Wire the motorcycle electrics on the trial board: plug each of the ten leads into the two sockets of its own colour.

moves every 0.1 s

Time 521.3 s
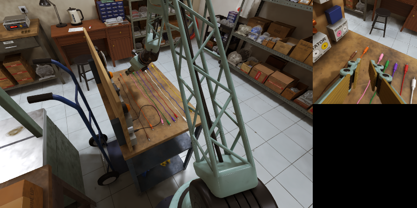C547 R451661482446571545565501576024e512500383

hold
hold
hold
R491504506503503503500
R482508512505505506500
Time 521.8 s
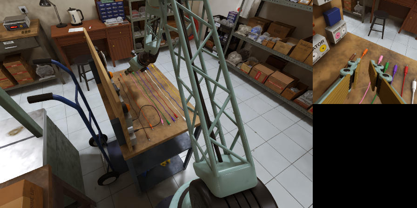C547 R450661483446569548566500575024e511502384

R476513516508507508500
R477513517510509509500
R475516519511509509500
R474520521510509508500
R476522521507507506500
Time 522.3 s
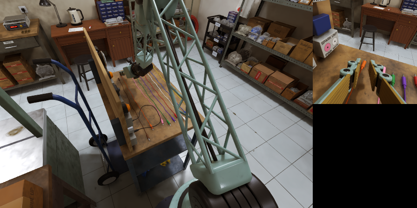C547 R436670493445553565576501565024e500516391

R479522518
R486519513502501501500
R491515507
R496508502
R499504501
